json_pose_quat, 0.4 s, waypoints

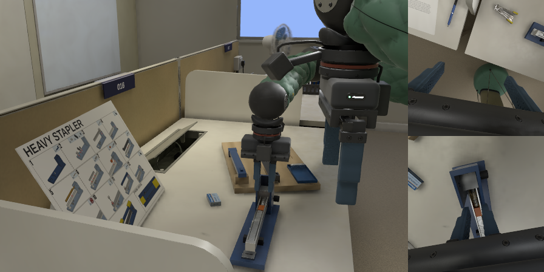R 678 -42 99, 0 4 -100, -99 11 0, 21. L 589 372 310, 0 0 -100, 0 -100 0, 110. Camera 678 847 500, 16 -94 -30, -99 -16 0
{"right": {"position": [0.678, -0.042, 0.099], "rotation": [0.014, -0.667, 0.745, 0.013], "gripper": 0.021}, "left": {"position": [0.589, 0.372, 0.310], "rotation": [0.000, -1.000, 0.000, 0.001], "gripper": 0.110}}

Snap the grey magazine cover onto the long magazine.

{"right": {"position": [0.676, -0.103, 0.141], "gripper": 0.042}, "left": {"position": [0.589, 0.372, 0.309], "rotation": [0.001, -1.000, 0.000, 0.001]}}
